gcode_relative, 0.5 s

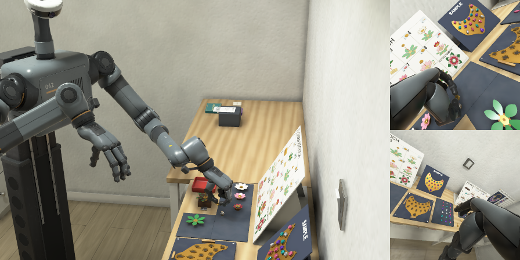R 540 -239 356, 0 0 -100, 100 0 0, 96, tips 17 -13 122, 29 106 123, 6 107 125, -18 107 121. L 650 184 58, -1 1 -100, -99 -17 1, 0, tips 17 -33 108, 25 -55 110, 6 -44 69, -13 -41 62. Base. Camera 1413 -1120 967, -51 77 -38, 84 55 -2

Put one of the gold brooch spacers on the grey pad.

T2 G91 G1 X39.1 Y-27.6 Z-44.8 A0.0 B0.0 C-6.1 S0.4
